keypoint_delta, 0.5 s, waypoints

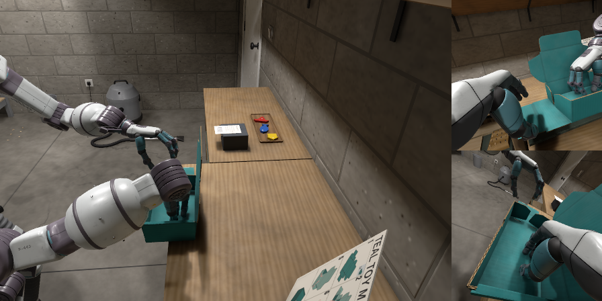R -146 684 738, -3 100 -2, 10 2 99, 26, tips 21 35 153, 30 81 155, 6 81 155. L -235 638 997, 45 81 -38, -89 45 -8, 75, tips 21 -10 153, 30 -105 154, 6 -106 154. Base. Camera 1568, 1 51 86, 100 -1 0

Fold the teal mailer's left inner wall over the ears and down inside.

R500512500498500492499501502t500500500i500504500m499505502 L463550492574498554542454550t500500500i500500500m500500500 B500500500
